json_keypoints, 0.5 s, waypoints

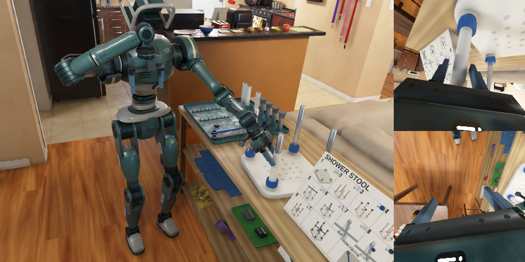R 377 -178 478, 0 0 -100, 0 100 0, 110. L 718 238 182, 66 25 -71, -36 93 0, 48. Base. Camera 1397 -696 909, -70 53 -48, 58 81 4
{"right": {"points": [376.7, -178.0, 598.3, 376.7, -243.0, 478.3, 376.7, -113.0, 478.3]}, "left": {"points": [638.7, 208.1, 267.0, 705.7, 270.2, 182.0, 730.2, 206.4, 182.2]}, "base": [0.0, 0.0, 0.000]}

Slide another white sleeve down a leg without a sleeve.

{"right": {"points": [376.8, -177.8, 598.2, 376.8, -242.8, 478.2, 376.8, -112.8, 478.2]}, "left": {"points": [611.6, 198.0, 301.4, 678.4, 260.5, 216.4, 703.1, 196.3, 216.5]}, "base": [0.0, -0.1, 0.000]}
